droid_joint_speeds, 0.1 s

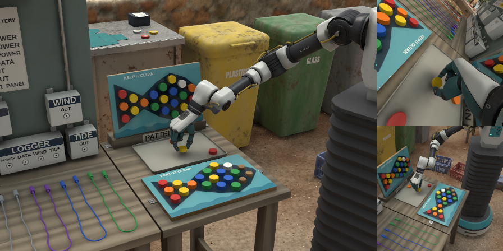R joints -10 55 90 38 -44 28, 408 -565 33, 1 -1 -100, 94 -33 1, 15, tips 15 24 124, 15 65 125, 6 44 72, -10 40 63, -21 40 57. Torso joints 405. Base. Camera 1484 490 850, -65 -62 -44, -69 72 1

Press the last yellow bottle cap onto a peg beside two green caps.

[-0.24, 0.11, 0.55, -0.31, -0.21, 0.58, 1.00, -0.001, -0.025, 0.009, 0.000, 0.030, 0.016, 0.000, 0.001, -0.012, 0.000, 0.000, -0.013, 0.008, 0.001, -0.013, 0.000, 0.000, 0.000, 0.00]
